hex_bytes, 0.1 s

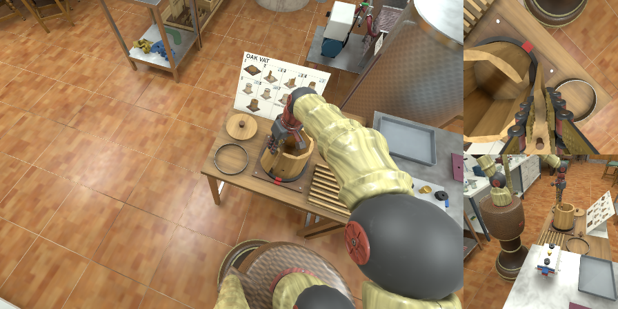R 168 734 394, -10 99 4, -91 -7 -42, 14. Base. Camera 1759, 0 90 44, 100 0 0

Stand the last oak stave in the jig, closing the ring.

7FD7F180D80180080FFF6800800800
